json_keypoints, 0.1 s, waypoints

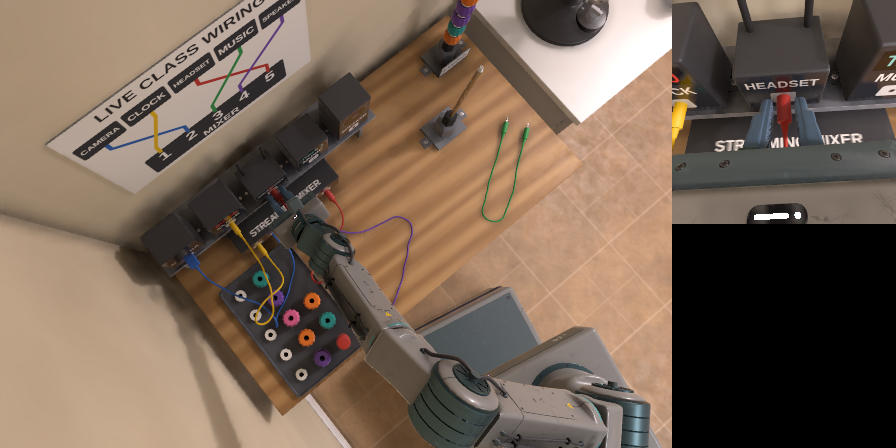R 707 340 128, 79 18 -59, 23 -97 1, 22. Camera 455 333 1206, 13 -7 -99, -45 -89 0
{"arm": {"points": [612.9, 318.7, 198.2, 702.7, 360.7, 127.4, 712.2, 320.0, 127.7]}}

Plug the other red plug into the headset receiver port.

{"arm": {"points": [611.7, 319.6, 197.0, 701.3, 366.6, 127.5, 712.9, 315.8, 127.6]}}
